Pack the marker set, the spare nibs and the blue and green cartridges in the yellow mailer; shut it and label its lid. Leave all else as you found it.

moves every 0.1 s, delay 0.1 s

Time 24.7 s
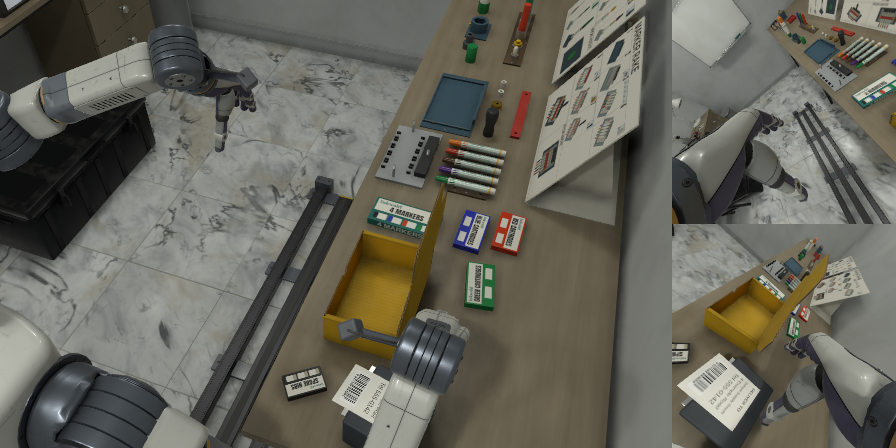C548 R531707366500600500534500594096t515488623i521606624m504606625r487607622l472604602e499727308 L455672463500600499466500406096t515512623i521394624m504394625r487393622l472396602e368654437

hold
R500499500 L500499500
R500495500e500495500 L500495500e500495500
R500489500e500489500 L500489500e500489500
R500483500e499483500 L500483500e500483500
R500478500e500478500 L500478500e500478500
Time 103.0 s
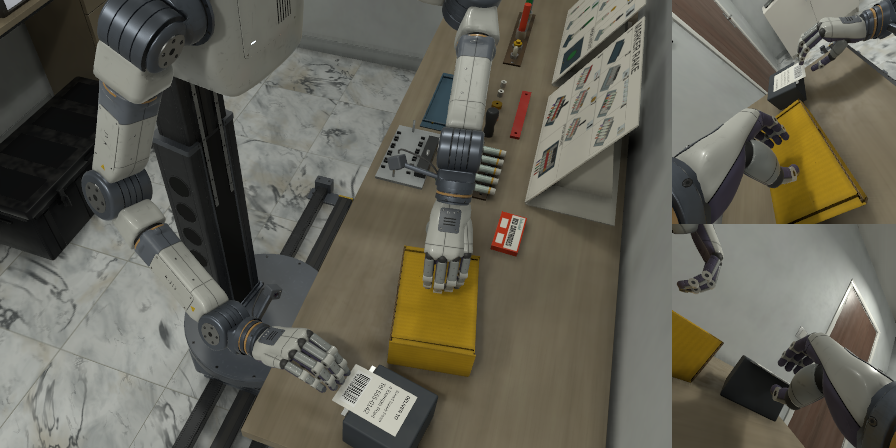C548 R501729371577542452536409478027t515525624i521568625m504567625r488568622l472571609e401699449 L547715419500600500519500598038t515480625i521427625m504427625r487427622l473424609e564639520

R508500495t500504500i500495500m500495500r500495500l500495500 L536485514t500501500i500500501m499500500
Rt500504500i500495500m500495500r500495500l500494500 L524490509t501490498i500504499m500503499
Rt500504500i500495500m500495500r500495500l500494500 L511496504t500497500i500501500m500501500
Rt500504500i500495500m500495500r500495500l500494500 Lt500491499i500505499m500502500
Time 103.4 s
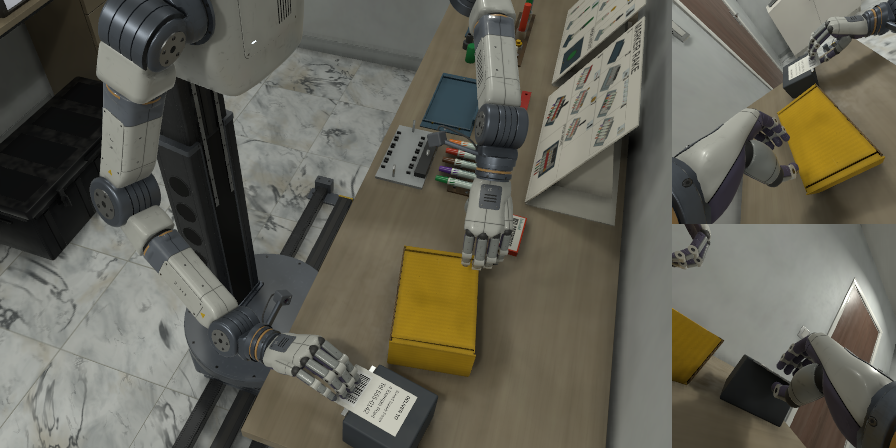C548 R503729369577542452536409478018t515529624i521562625m504562625r488563622l472565609e403700447 L559710423500600500519500598035t515478624i521428626m504429625r487429622l473427609e566638525

Rt500504500i500495500m500495500r500495500l500494500 Lt499503501i500499501m500499501
Rt500504500i500495500m500495500r500495500l500494500
Rt500504500i500495500m500495500r500495500l501494500
Rt500504500i500494500m500495500r500495500l501495500
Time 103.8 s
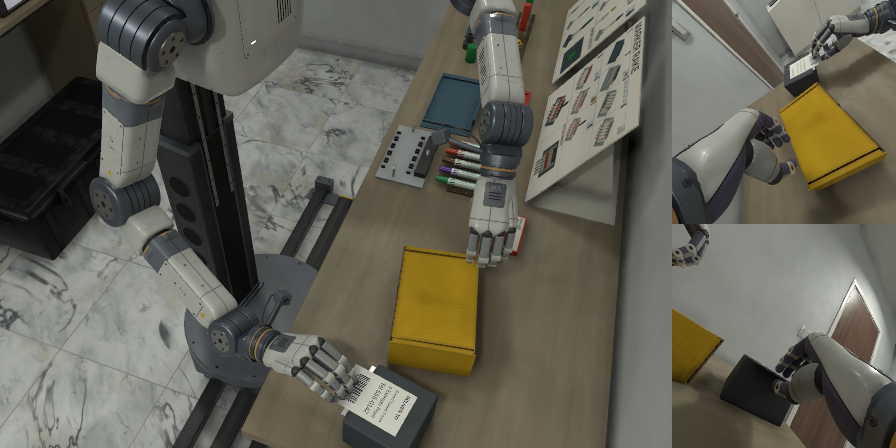C548 R503729369577542452536409478008t515533624i521556626m504556626r488557622l472558610e403700448 L560709424500600500519500598030t515475624i521430626m504430625r487429622l473427609e566638526

Rt500505500m500499500r500495500
R500499499t500505500i500499499
R502490498t500505500
R505477497t500503499i500495499m500497499r500495500l500496500
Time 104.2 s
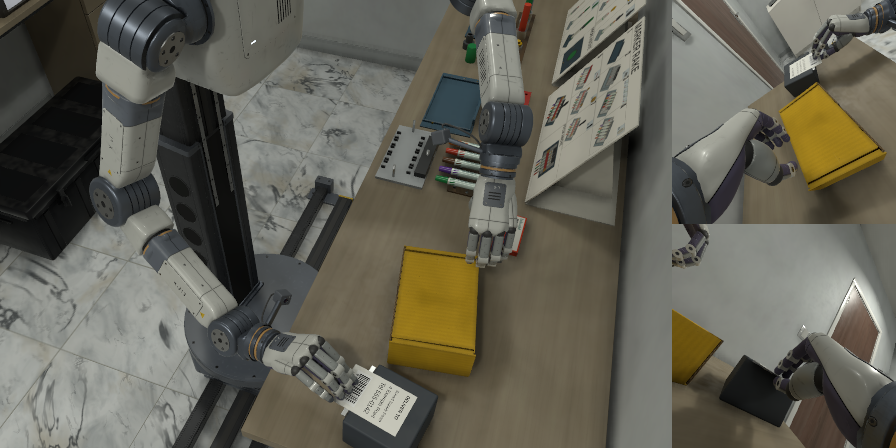C548 R503728369577542452536409478001t515538625i521553626m504554626r488551622l473553610e403700447 L560709424500600500519500598032t515477625i521430626m504430625r487429622l473427609e566638526

R508464495t501508497i499493498m500496498r500499499
R511456495t501513495i499490497m500495498r500497499
R517453500500498500500t501513495r500498499
R523455509500496500500t502515494m500495498r500499500
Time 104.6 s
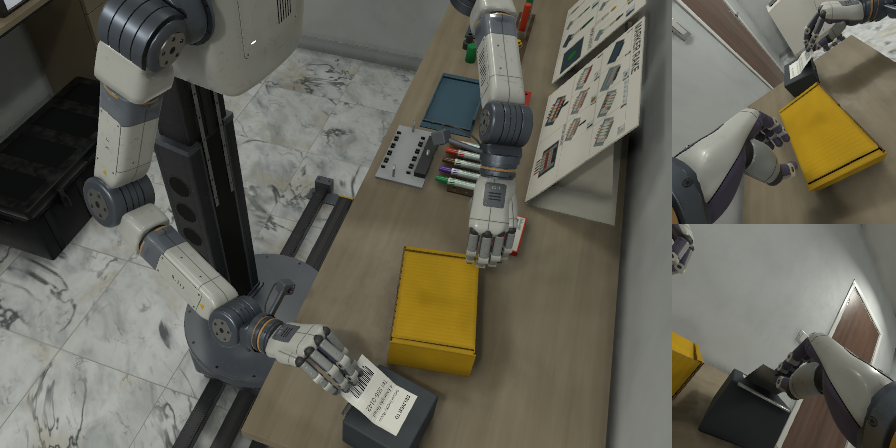C548 R507714367577543452536409478000t515539624i521549625m504552625r488549621l473549610e400699445 L560709424500600500519500598032t515477625i521430626m504430625r487429622l473427609e566638526

R528470525500493500500
R531486538500491499500r500499500
R532497547500489499500t502515495
R531499550500488499500
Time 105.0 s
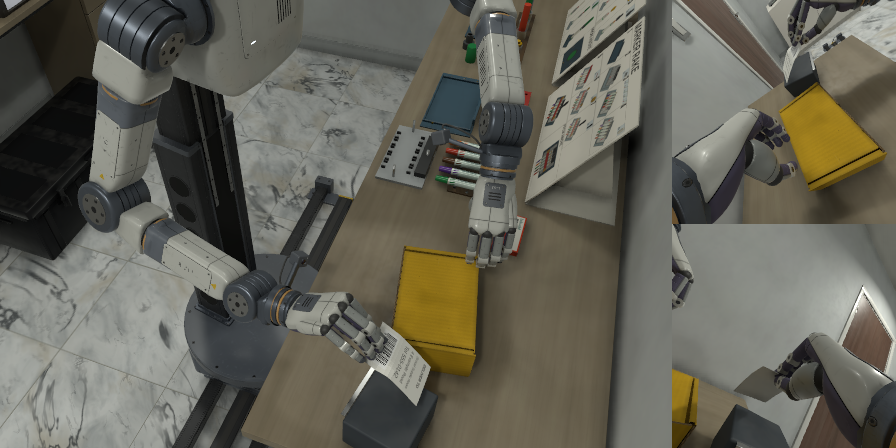C548 R518704378581543460538409481000t515539624i521548625m504551625r488547621l473549610e401699444 L560709424500600500519500598032t515477625i521430626m504430625r487429622l473427609e566638526

R531500550499488500500
R530501549500488500500
R531501549500488500500
R530502547500488500500
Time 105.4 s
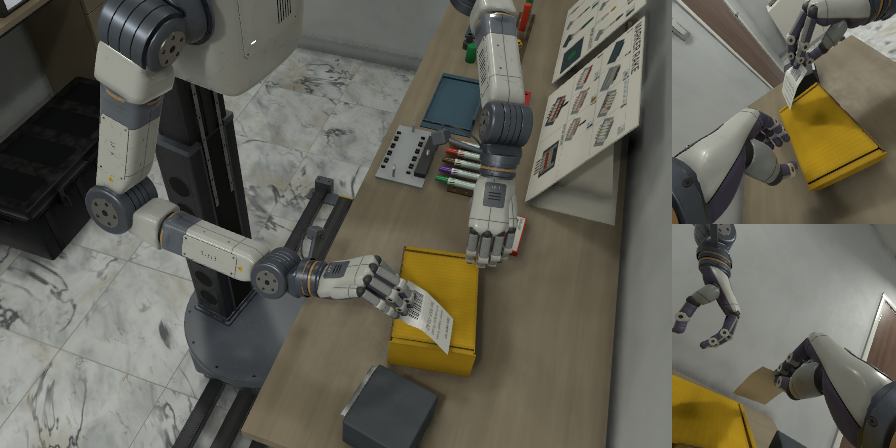C548 R530704398587542473540409487000t515539624i521548625m504551625r488547621l473549610e404700443 L560709424500600500519500598032t515477625i521430626m504430625r487429622l473427609e566638526

R523508537500491500500
R515513525500494500500
R507511513
R503505504
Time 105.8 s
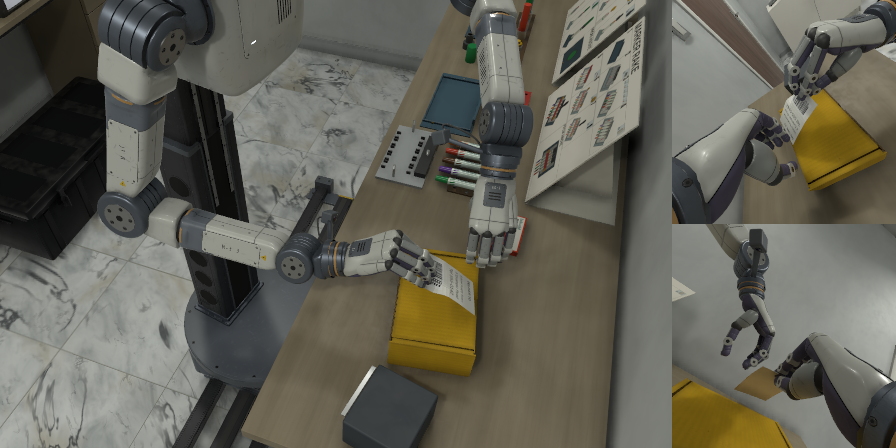C548 R538707411589542482541409492000t515539624i521548625m504551625r488547621l473549610e408701443 L560709424500600500519500598032t515477625i521430626m504430625r487429622l473427609e566638526

hold
hold
R500500500
R500503501500500502500
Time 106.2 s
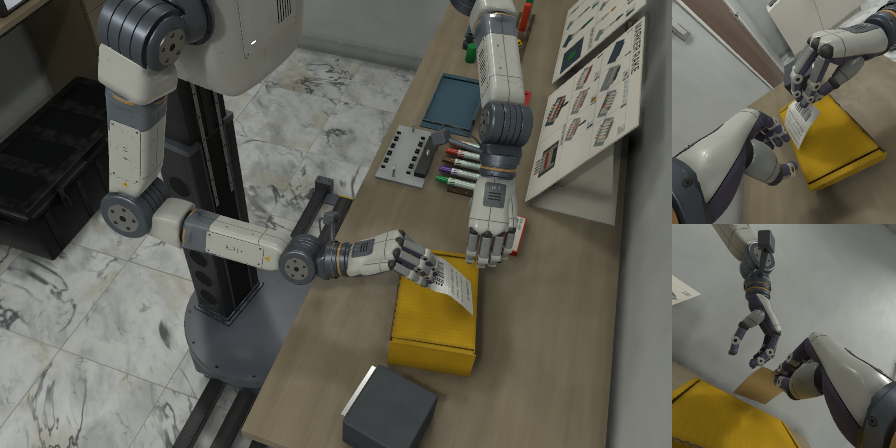C548 R539708412589542483541409492000t515539624i521548625m504551625r488547621l473549610e409701443 L560709424500600500519500598032t515477625i521430626m504430625r487429622l473427609e566638526

R499509502501500504500
R497514502502500507500
R494515502502500510500
R494513501502500513500
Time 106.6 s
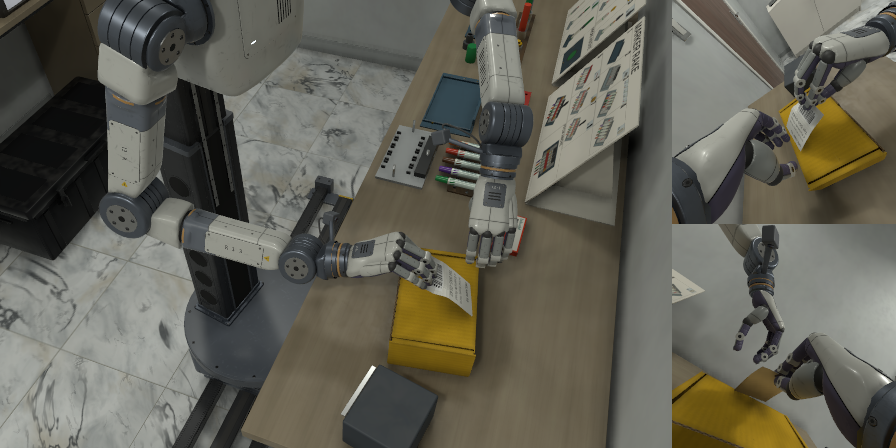C548 R539712413586548483547412491000t515539624i521548625m504551625r488547621l473549610e407701442 L560709424500600500519500598032t515477625i521430626m504430625r487429622l473427609e566638526

R494511501503500516500
R495510501504500517500
R496510501504500518500
R498511501503500517500 L497504495
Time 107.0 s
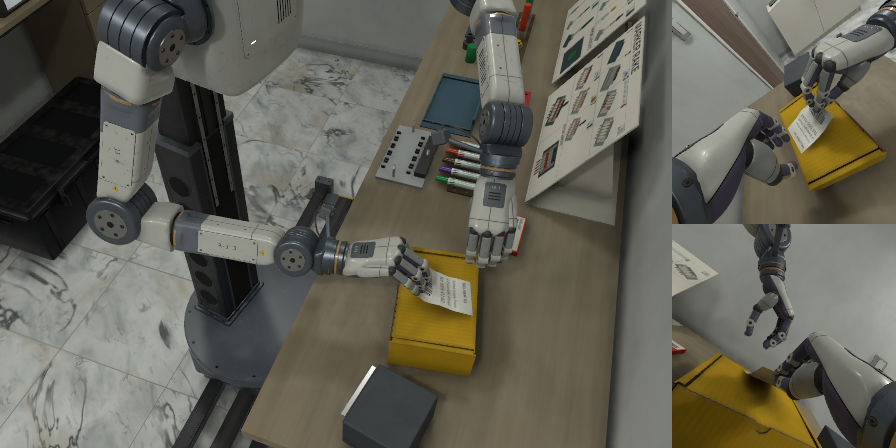C548 R536717414574566486564425487000t515539624i521548625m504551625r488547621l473549610e404698433 L560709424500600500519500598032t515477625i521430626m504430625r487429622l473427609e566638526

R499510500503500517500e503491467 L493510486e494503484
R499509500502500514500 L486519475
R499506499502500510500 L480526465
R499505500501500506500 L480530469
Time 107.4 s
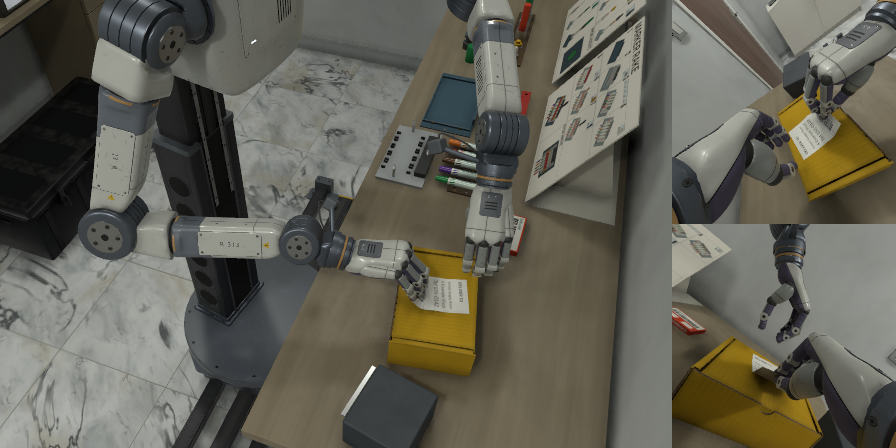C548 R535721414559580488578440485000t515539624i521548625m504551625r488547621l473549610e405696423 L557714417500600500519500598032t515477625i521430626m504430625r487429622l473427609e562642516

L488528481
L497524493
Ri500496498r500498499 L500519499
L500513500
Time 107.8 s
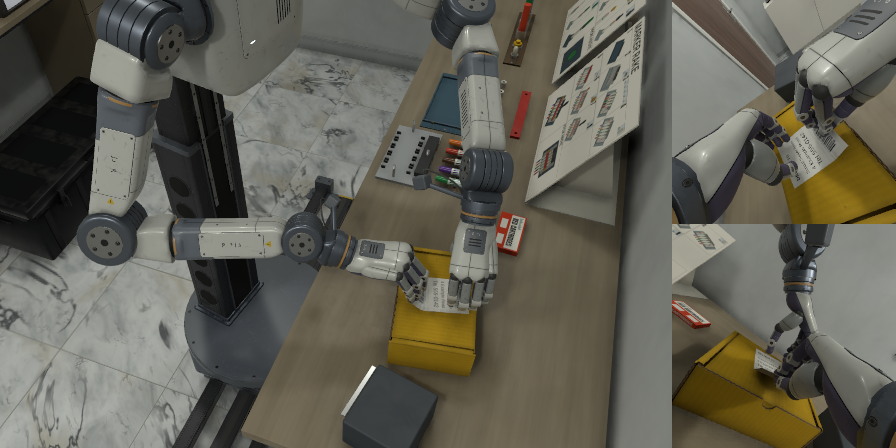C548 R534722414556582489581443485000t515538624i521548625m504551625r487548622l473549610e405695422 L552725410500600500519500598032t515477625i521430626m504430626r487429622l473427609e557649510

hold
Li500499500
hold
hold
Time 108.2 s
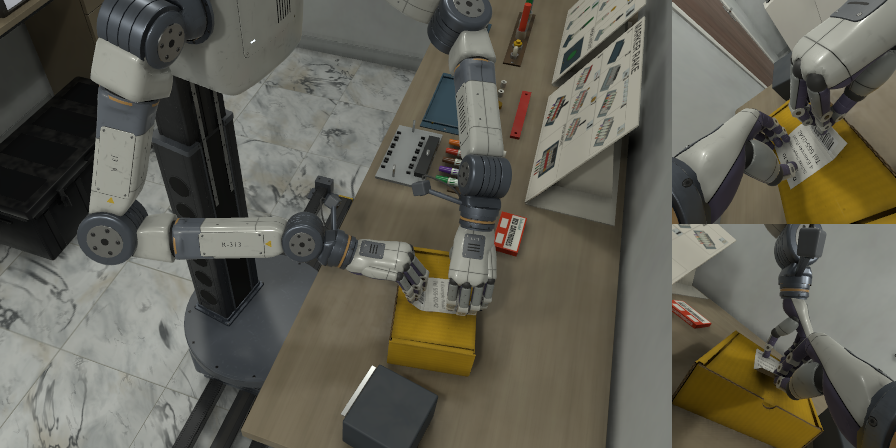C548 R534722414556582489581443485000t515538624i521548625m504551625r487547621l473549610e405695422 L552726410500600500518500598032t514477625i521431626m504430625r487429622l473427609e556649510

Lt501499500
R500500499t501511496i499497499m500497499
R501500499t500504499i500499500m500499500r500499500 Lm500498501
R502500499t500499500i500501500m500501500r500501500l500501500 Li500498500
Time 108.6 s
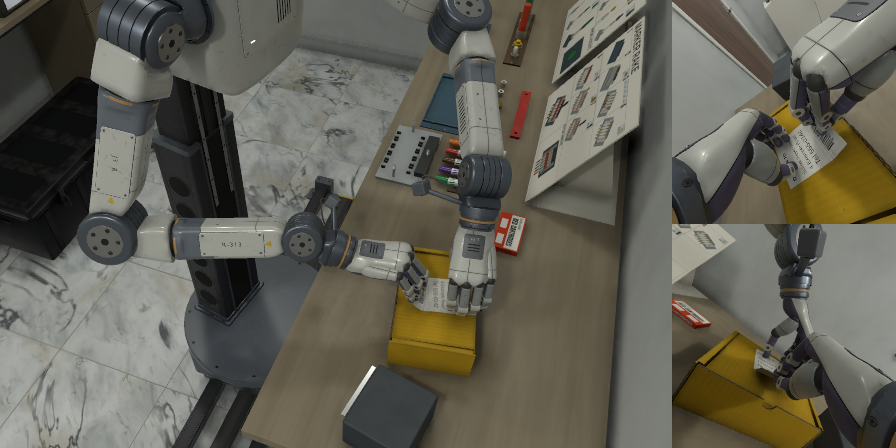C548 R534722414556582489581443485000t515538624i521548625m504551625r487547621l473549610e405695422 L552726410500600500518500598032t514477625i521430625m504430625r487429622l473427609e556649510

R502500499t500497500i500503501m500503500r500504500l500504500
Rt500495500i500505501m500506500r499507501l499505500
Rt500491499i501516501m500510500r500511500l499514501
Rt500491499i500508499m500508500l500512500 Lt502499500i500501500m500497501
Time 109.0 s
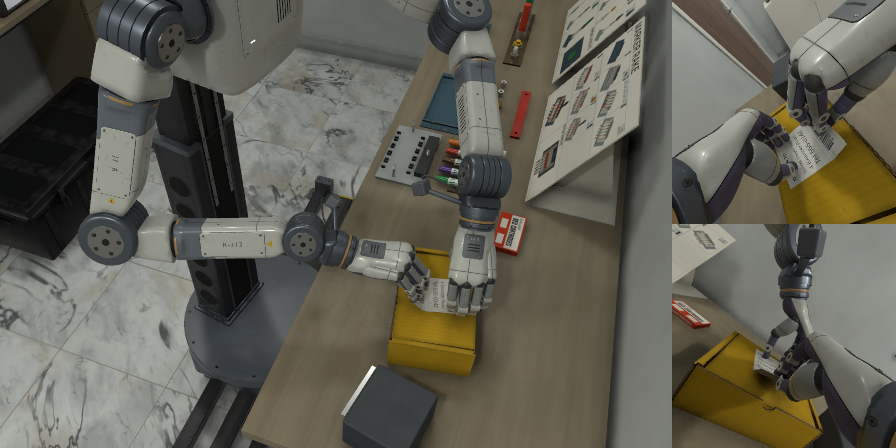C548 R535722414556582489581443485003t515534625i521550626m504555625r487552622l472553609e406695422 L552726410500600500518500598033t514477625i521429625m504430625r487429622l473427609e556649510

R499499500501500503500t501493499i500508499r501508500
R497499500502500506500t501496500i499504499 Lt502499499
R495499501502500508500
R493500501502500508500i500501500 Lm500497501
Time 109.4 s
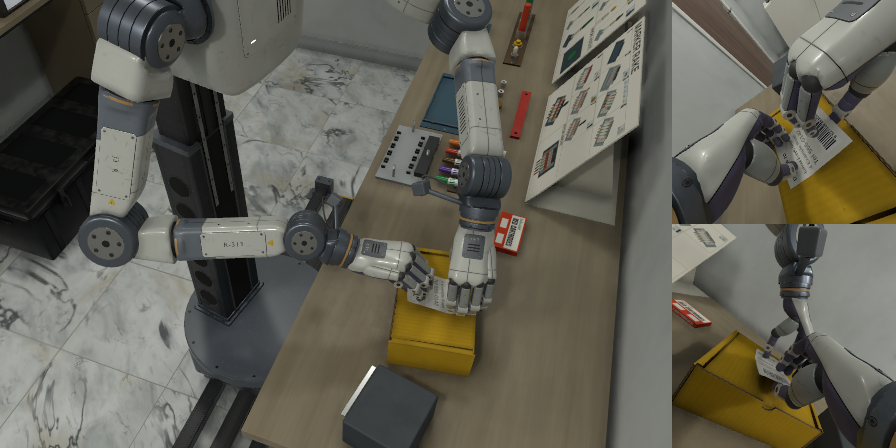C548 R534722414552585490583447484018t515529623i521561625m504561625r487561622l473564609e406694419 L552726410500600500519500598032t516477624i521430625m504430625r487429622l473427609e556649510

R493499502502500509500
R493499501502500509500t500502500 Lt499500501
R492499501502500510500t500506500 Lt499499500i500502499m500499500
R490499501502499511500 Lt499494499i500504499m500502500
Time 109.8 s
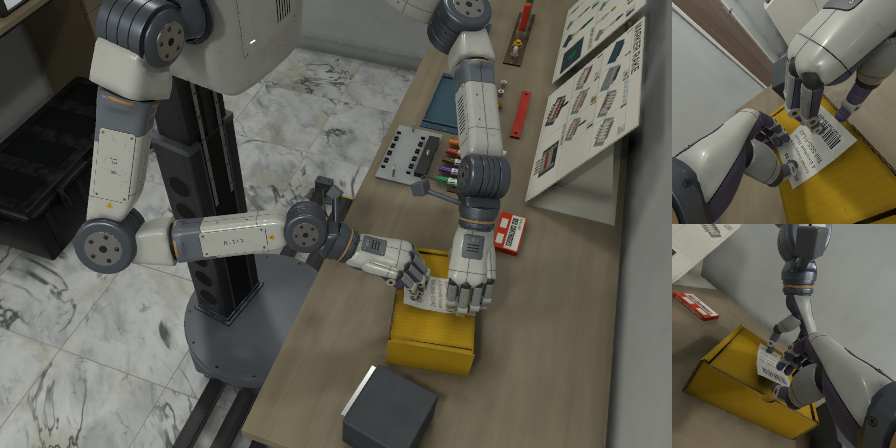C548 R531722415542590492589457482019t515527624i521561625m504562625r487562622l473564609e407692414 L552726410500600499518501598031t516476624i521430625m504429625r487429622l473427609e556649510

R491498501502499511500 Lt500491498i500505499m500503499
R492499501502500509500 Lt500492499m500503500
R496499501501500506500 Lt500497500i500501500
Lt499508502i500495501m500499501
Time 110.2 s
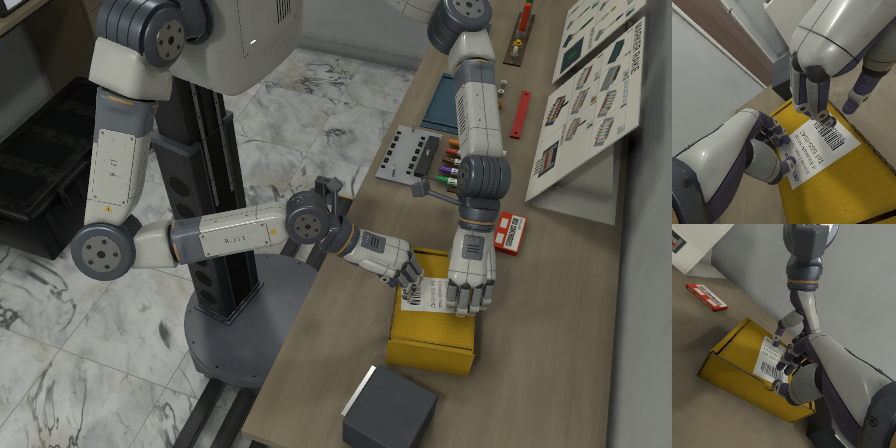C548 R527722415530595495594470482014t515532624i521561625m504562625r487562622l473564609e408690409 L552726410500600499519501598020t516468623i521435624m504431624r487429622l473427609e556649510

Lt499510501i500494501m500498501
Lt499509502i500496501
Lt499508501m500498501
Lt499507501i500498500
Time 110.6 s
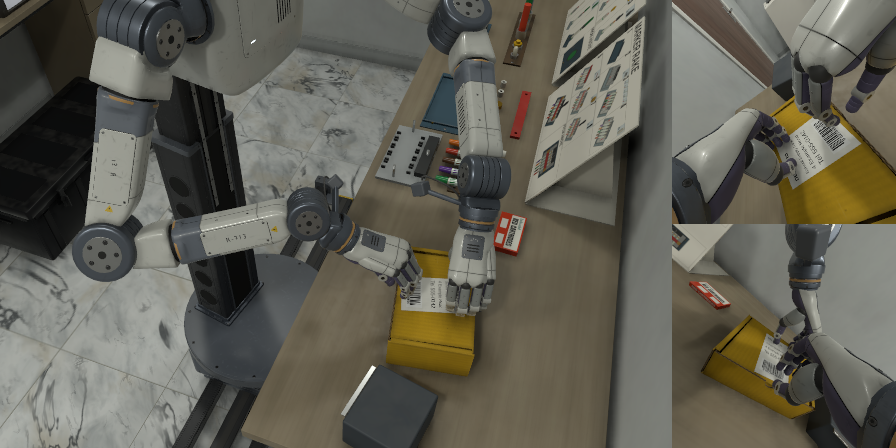C548 R527721415528596495594471482014t515532624i521561625m504562625r487562622l473564609e409690409 L552726410500600499518501598029t516474624i521430625m504430625r487429622l473427609e556649510

Lt499507501i500498500m500498501
R501501499 Lt499507501
Li500500501
Li500501500
Lm500498501
hold
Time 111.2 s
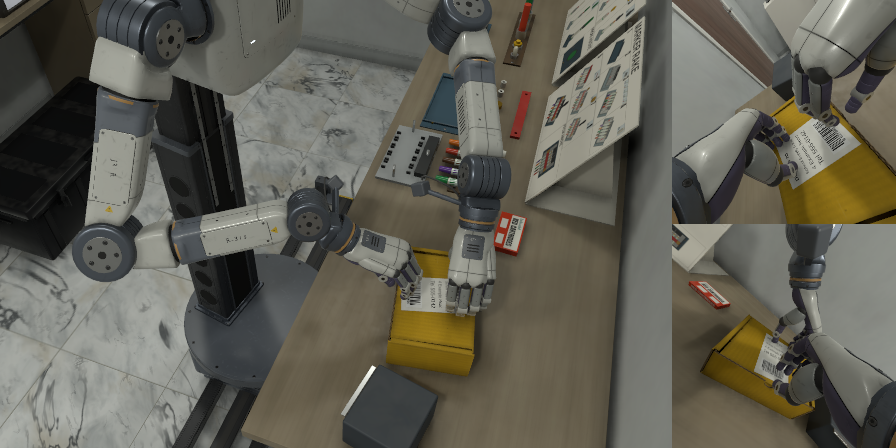C548 R527722415528596495594471482014t515532624i521561625m504562625r487562622l473564609e409690409 L552726410500600500518500598033t515478624i521430625m504430625r487429622l473427609e556649510

Lm500498501
R497498496t500492500i500508500m500508500r500508500l500508500 L501500502t499503501
R491494491 L500494502e504492501
R482489483 L493491502
R475485475 L481494503t501497499m500501500
R473481467 L478502505t501496499
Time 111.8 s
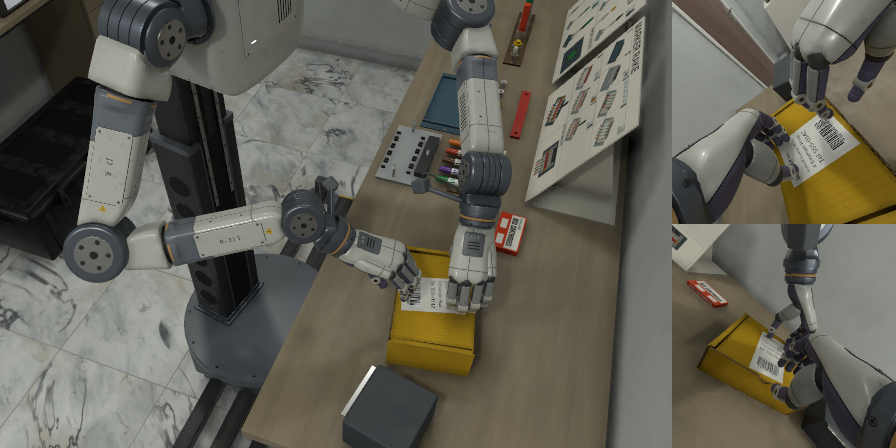C548 R522719411528596494594471482029t515525624i521569625m504569625r487569622l473572609e402684404 L550724411500600500518500598037t514481625i521430625m504428626r487429622l473427609e558646511

R478478460e477460466 L486509503m500502499
R485479458e483459467 L496510501m500501499
R490481459e488461470 Lt500499500
R494485466e492469478 L501499500
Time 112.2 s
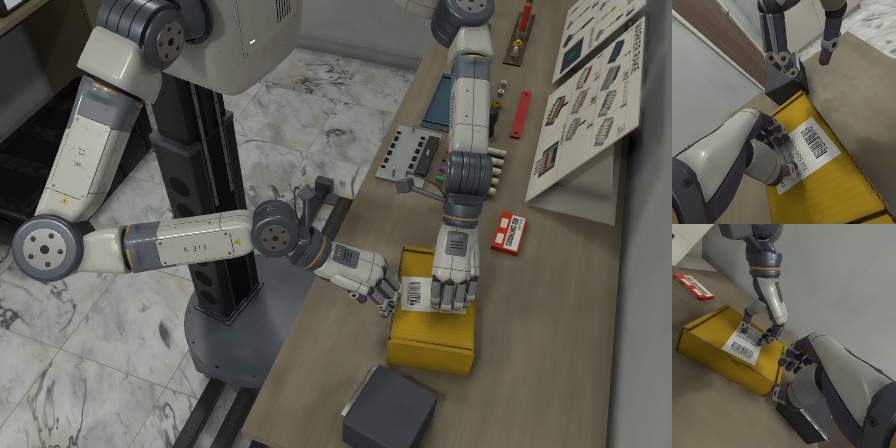C548 R514711396529596495594471482030t515524624i521569625m504569625r487569622l473572609e395669391 L545726412500600500518500598033t515478624i521430625m504430625r487429622l473427609e557647511

R496489476e495478485 L499493501
R498493486e498487492 L493491501
Re499495497 L482494503500501500500
L479503505
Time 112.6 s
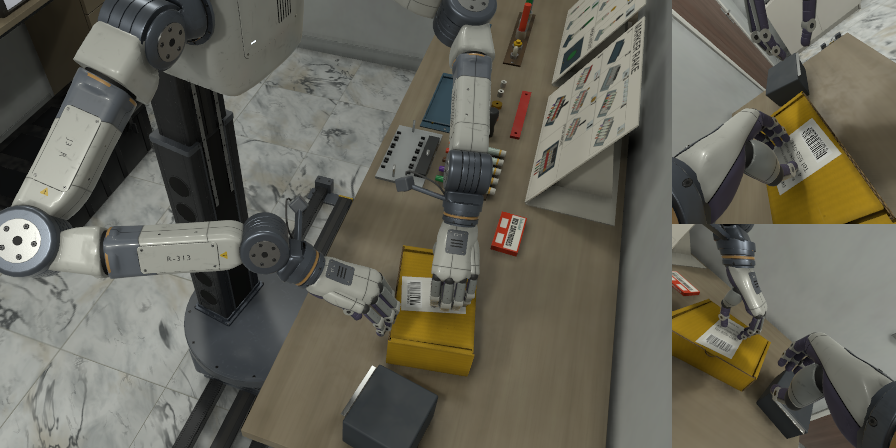C548 R513707387528596495594471482030t515524624i521569625m504569625r487569622l473572609e394662387 L544724412500600500519500598032t515477624i521430625m504430625r487429622l473427609e558645511

L487509503
L496510501
hold
L500499500
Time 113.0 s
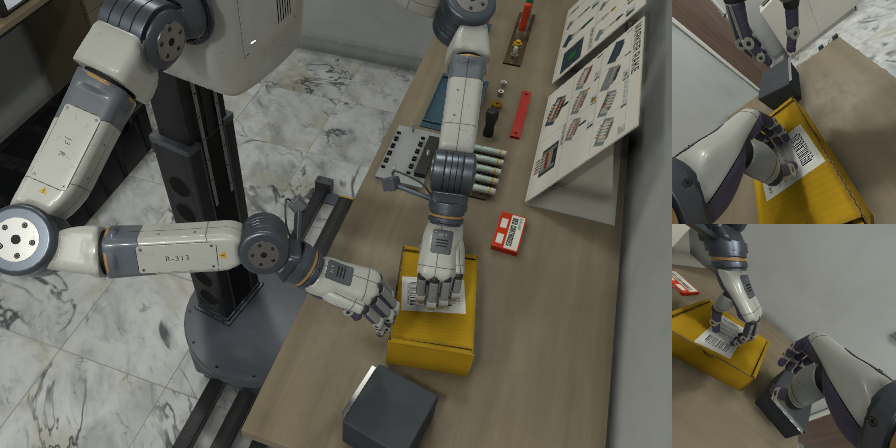C548 R513707387528596495594471482030t515524624i521569625m504569625r487569622l473572609e394663387 L539726413500600500519500598032t515477624i521430625m504430625r487429622l473427609e558647511

L499493500
L493491501e503492500
L483494503e503492501
L480502504
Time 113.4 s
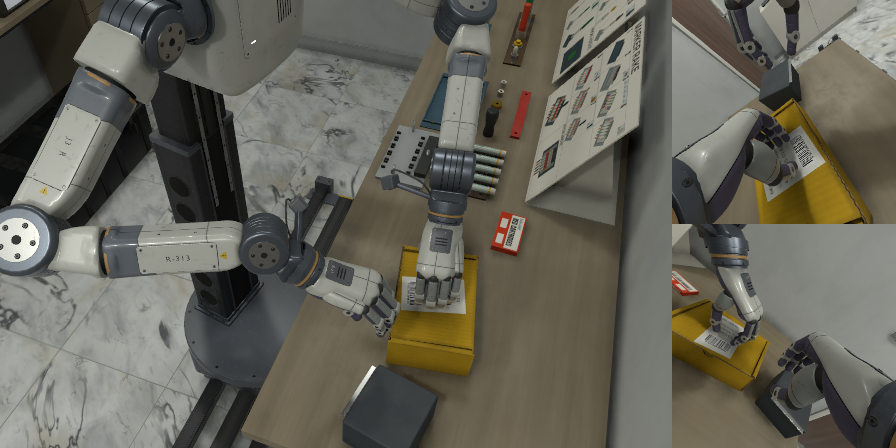C548 R513707387528596495594471482030t515524624i521569625m504569625r487569622l473572609e394663387 L537724413500600500519500598032t515477624i521430625m504430625r487429622l473427609e559645511

L487509503
L496510501
hold
L500495500
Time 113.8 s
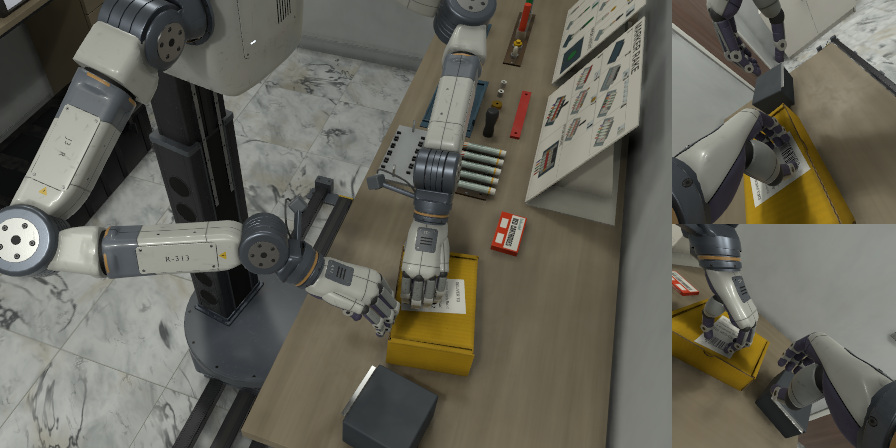C548 R513707387528596495594471482030t515524624i521569625m504569625r487569622l473572609e394663387 L533727414500600500519500598032t515477624i521430625m504430625r487429622l473427609e558646511

L500482500
L504466506
L510455518e518472521
L515453529e522466533
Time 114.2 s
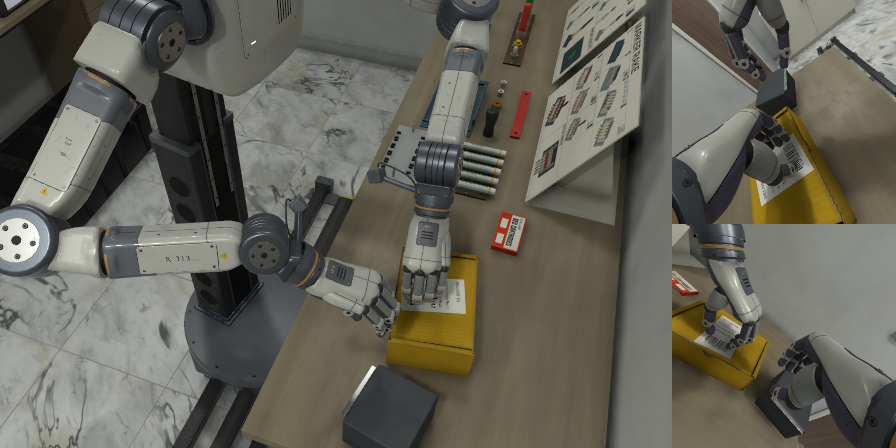C548 R513707387528596495594471482030t515524624i521569625m504569625r487569622l473572609e394663387 L534718415500600500519500598032t515477624i521430625m504430625r487429622l473427609e562640515

L517455535
L516464533
L512474524
L507486514
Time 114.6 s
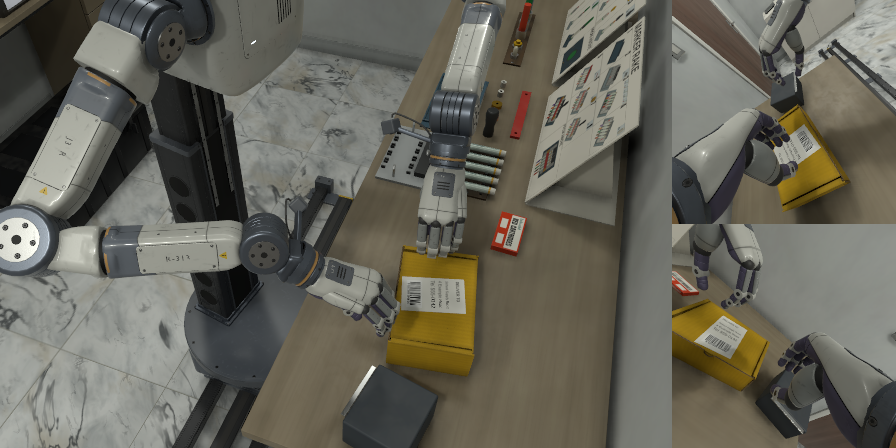C548 R513707388528596495594471482030t515524624i521569625m504569625r487569622l473572609e394663387 L540702428500600499519500598032t515477624i521430625m504430625r487429622l473427609e568630528

hold
hold
hold
L500500500
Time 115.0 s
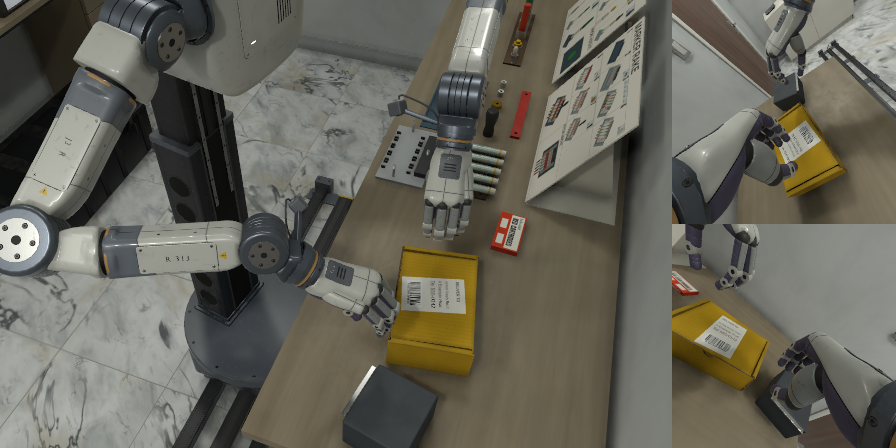C548 R513707387528596495594471482030t515524624i521569625m504569625r487569622l473572609e394663387 L541700430500600500519500598032t515477624i521430625m504430625r487429622l473427609e569629530

hold
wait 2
R499500501
hold
hold
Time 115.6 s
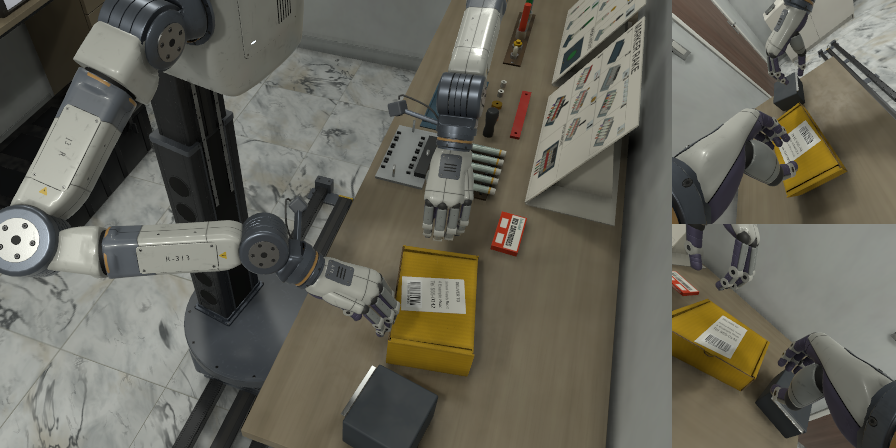C548 R512707388528596495594471482030t515524624i521569625m504569625r487569622l473572609e393663387 L541700430500600500519500598032t515477624i521430625m504430625r487429622l473427609e569629530

hold
hold
hold
hold
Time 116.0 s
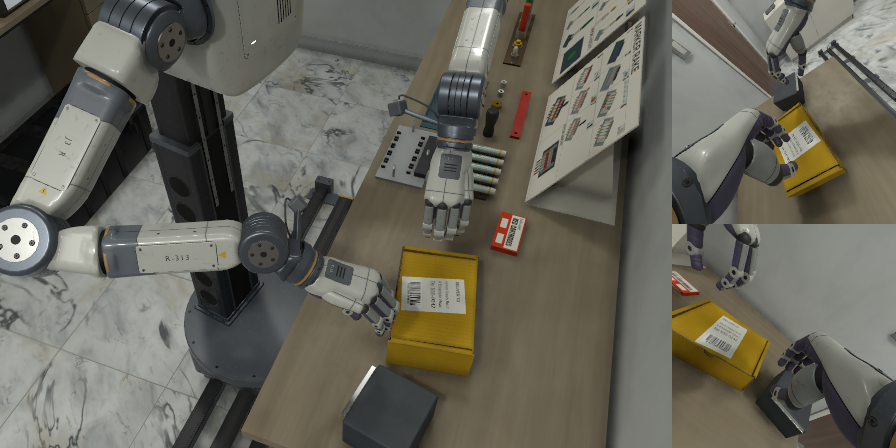C548 R512707388528596495594471482030t515524624i521569625m504569625r487569622l473572609e393663387 L541700430500600500519500598032t515477624i521430625m504430625r487429622l473427609e569629530

hold
hold
hold
hold
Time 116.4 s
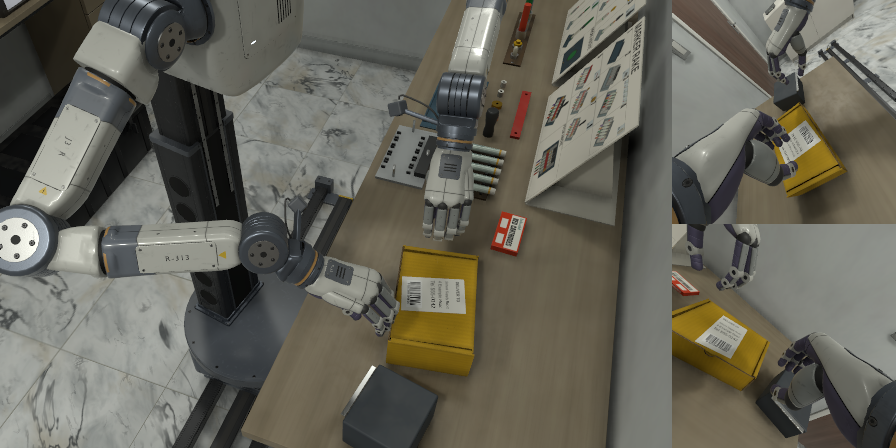C548 R512707388528596495594471482030t515524624i521569625m504569625r487569622l473572609e393663387 L541700430500600500519500598032t515477624i521430625m504430625r487429622l473427609e569629530

done
